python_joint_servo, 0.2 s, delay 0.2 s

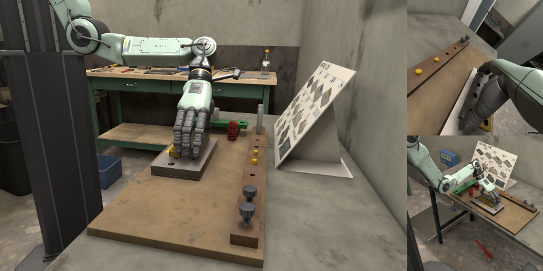R joints -60 19 71 -39 -94 96, 451 378 69, 4 -2 -100, 80 -60 4, 115, tips 19 -18 144, 30 140 141, 7 139 143, -17 130 143. Torso joints 839. Base. Camera 1065 106 321, -86 39 -33, 41 91 2
arm.servo_j([-1.049, 0.328, 1.242, -0.683, -1.640, 1.670])
arm.gripper.move(0.115)
arm.move_thumb(0.019, -0.018, 0.144)
arm.move_index(0.030, 0.140, 0.141)
arm.move_middle(0.007, 0.139, 0.143)
arm.move_ring(-0.017, 0.130, 0.143)
torso.move(0.839)
base.move(0.000, 0.000, 0.000)

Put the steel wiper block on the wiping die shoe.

arm.servo_j([-1.029, 0.308, 1.303, -0.639, -1.648, 1.652])
arm.move_thumb(0.019, 0.021, 0.148)
arm.move_index(0.028, 0.107, 0.150)
arm.move_middle(0.006, 0.121, 0.147)
arm.move_ring(-0.016, 0.124, 0.145)
